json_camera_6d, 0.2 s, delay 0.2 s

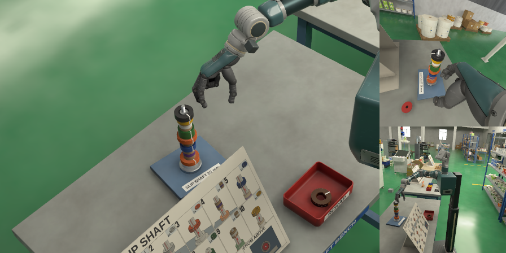R 75 -70 1681, 10 89 44, -99 12 -3, 57, tips 16 12 125, 24 83 126, 6 85 125, -10 40 66, -22 39 59. Base. Camera 1396, -8 -68 -73
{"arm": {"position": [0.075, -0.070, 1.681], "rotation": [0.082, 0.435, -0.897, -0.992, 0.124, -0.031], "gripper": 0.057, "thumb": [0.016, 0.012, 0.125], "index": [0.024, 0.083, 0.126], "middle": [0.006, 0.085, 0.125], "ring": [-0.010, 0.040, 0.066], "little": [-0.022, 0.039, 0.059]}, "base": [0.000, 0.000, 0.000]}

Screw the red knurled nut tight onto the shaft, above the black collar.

{"arm": {"position": [0.120, -0.032, 1.708], "rotation": [0.362, 0.475, -0.802, -0.917, 0.335, -0.216], "gripper": 0.055, "thumb": [0.015, 0.012, 0.124], "index": [0.024, 0.082, 0.126], "middle": [0.006, 0.082, 0.125], "ring": [-0.010, 0.040, 0.066], "little": [-0.021, 0.039, 0.060]}, "base": [0.000, 0.000, 0.000]}
